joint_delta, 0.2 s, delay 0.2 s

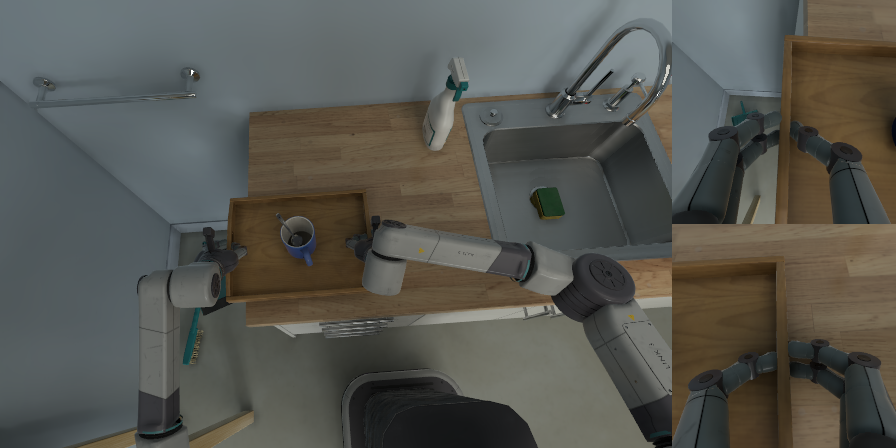R joints 78 2 -81 81 -145 86 -14, 575 136 931, 60 0 -80, 1 -100 0, 5, tips 0 -11 129, 12 11 130, -12 11 130. L joints 4 55 15 103 -125 71 -87, 566 486 946, 59 0 -81, 0 -100 0, 3, tips 0 12 145, 12 -10 146, -12 -7 145. Torso joints 271. Camera 269 229 1816, 36 -1 -93, -7 -100 -1

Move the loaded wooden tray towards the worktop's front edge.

R511517508534512519504495t500515489i500488493m500487493 L497507512526504520518497t500472484i500520490m500518492
